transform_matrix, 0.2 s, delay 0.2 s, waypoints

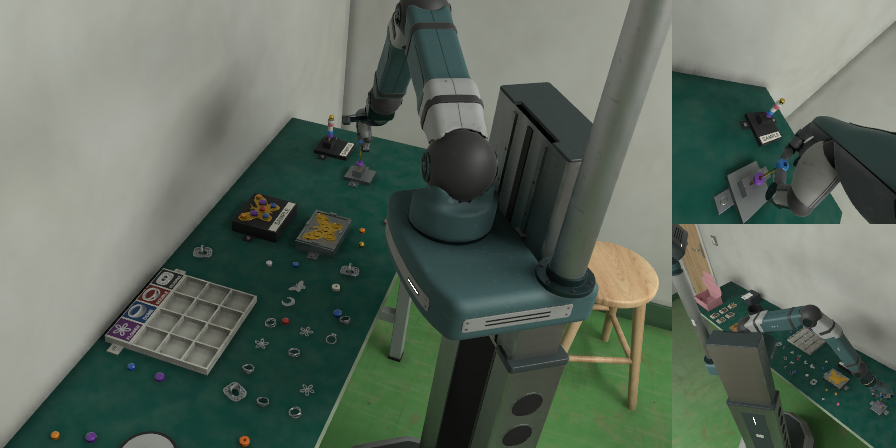R -6 -658 94, 0 -5 -100, -12 -99 5, 6, tips 18 30 106, 19 58 108, 6 43 70. Base. Camera 540 905 1083, -24 -76 -60, -96 26 6
matrix: 0.992 -0.125 -0.004 -0.006 -0.125 -0.991 -0.049 -0.658 0.002 0.049 -0.999 0.094; gripper: 0.006; thumb: 0.018 0.030 0.106; index: 0.019 0.058 0.108; middle: 0.006 0.043 0.070
base: 0.000 0.000 0.000

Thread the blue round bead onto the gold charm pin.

matrix: 0.992 -0.123 -0.002 -0.005 -0.123 -0.991 -0.050 -0.659 0.004 0.050 -0.999 0.090; gripper: 0.005; index: 0.018 0.058 0.108; middle: 0.006 0.043 0.071
base: 0.000 0.000 -0.001
